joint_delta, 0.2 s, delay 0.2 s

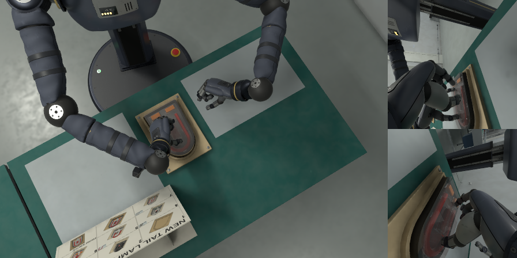R joints 68 4 -84 55 117 -97 -157, 455 67 62, -16 55 -82, -96 -27 1, 53, tips 10 1 124, 11 93 125, 7 45 63, -10 43 56, -22 41 51. L joints 28 55 -33 103 115 -89 -128, 404 197 113, 23 -56 -79, 86 50 -11, 12, tips 15 -28 125, 15 -67 126, 7 -43 74, -10 -40 66, -22 -39 59. Torso joints 655. Base. Camera 827 46 1426, -25 7 -97, 26 97 0

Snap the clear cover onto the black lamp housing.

R515512517539506490535512t504491500i502507500m500498506r500498504l500499504 L500500500500500500500499t500500500i499500500m500500500r500500500l500500500 B500500500
